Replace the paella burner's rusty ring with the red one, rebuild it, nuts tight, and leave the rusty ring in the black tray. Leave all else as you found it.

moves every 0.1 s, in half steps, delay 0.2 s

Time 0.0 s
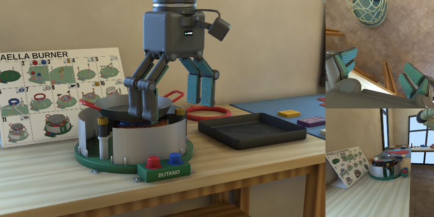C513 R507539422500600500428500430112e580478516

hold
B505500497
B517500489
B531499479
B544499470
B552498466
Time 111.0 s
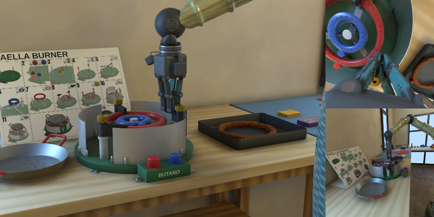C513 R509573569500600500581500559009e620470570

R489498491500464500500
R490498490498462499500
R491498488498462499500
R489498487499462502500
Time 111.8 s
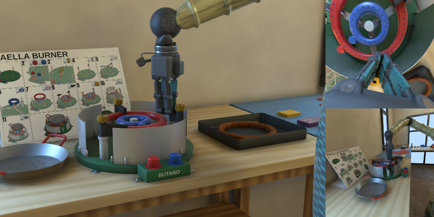C513 R505573564500600500539500592009e618476573

R496498486499466502500
R497498489500472500500
R498500492498480499500
R498500495500488500500
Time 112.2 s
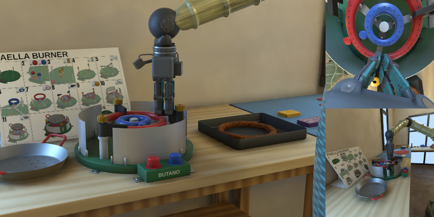C513 R504572562500600500516500599009e618478575

R497504496500494500500
R498506499
R498510499
R498510499
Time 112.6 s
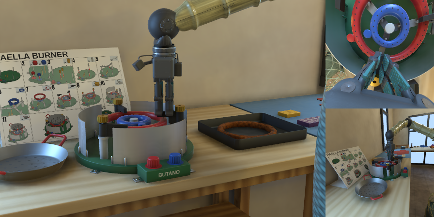C513 R504573561500600500508500600009e617480575

R498506499
R498504499
hold
hold
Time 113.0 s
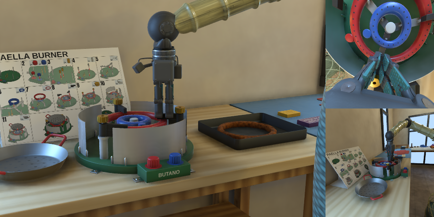C513 R504575561501600500508500600009e617481576

R498502499500502500521
hold
hold
hold
R503498499
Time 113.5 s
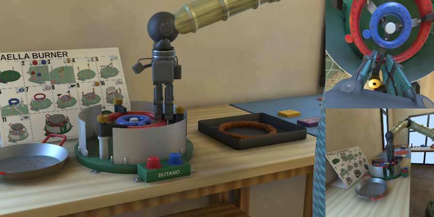C513 R504575561501600500508500600030e617481576

R512488500
R523478497
R525480491
R523488488
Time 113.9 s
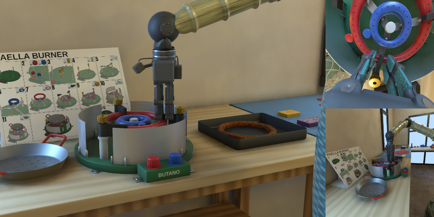C513 R506574561501600500509500600031e620479576

R532496488
R547496490
R560496488
R556496490
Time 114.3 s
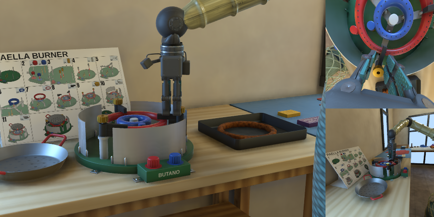C513 R511572559500600501508499600031e624478576

R533498503498500499500
R509498512
R480500516
R456502509
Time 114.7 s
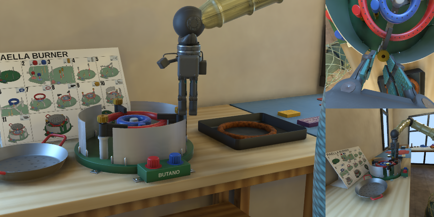C513 R521571559500600500508500600031e634477577

R442502509
R443500507
R464500496
R490500485
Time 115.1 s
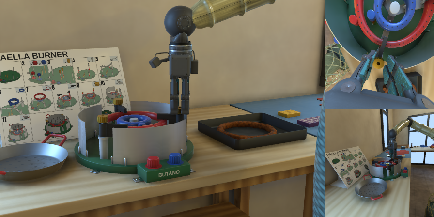C513 R512571561501600499508501600031e624478576

R520500484
R544498488
R556498490
R556498490
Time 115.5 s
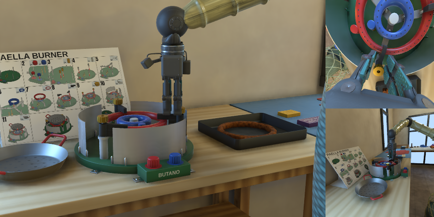C513 R511571559500600500508500600031e624478576

R536498502
R511498513
R478500515
R456502509
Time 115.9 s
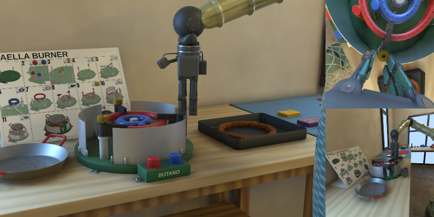C513 R521571559500600500508500600031e633476577

R442500509
R445500508
R464500496
R490500485
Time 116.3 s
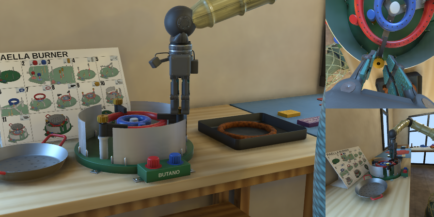C513 R514571561501600499508501600032e627478577

R520500484
R544498488
R556498490
R554498489
